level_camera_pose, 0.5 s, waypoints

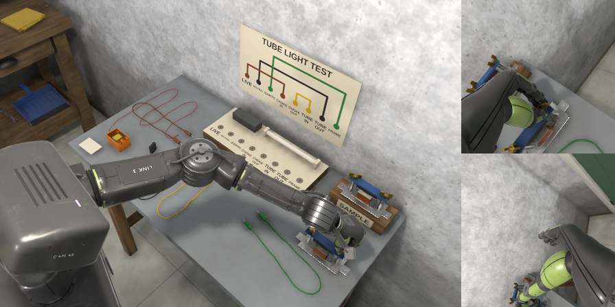R 277 673 106, 34 7 94, 87 35 -35, 96, tips 15 -12 123, 21 106 124, 4 106 125, -13 107 122, -28 104 102. L 304 955 511, 0 100 -5, -92 -2 -40, 5, tips 15 -35 125, 24 -53 125, 7 -57 125, -10 -43 56, -22 -42 51. Base. Camera 1048, 0 75 66, 100 -1 0
R569668277534507594587535465096t500500500i500500500m500500500r500500500l500500500 L576739378500600495408498460005t500500500i500500500m500500500r500500500l500500500 B500500500

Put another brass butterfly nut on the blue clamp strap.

L576740378500600496408498460000t500481493i498508497m499510496l501501501
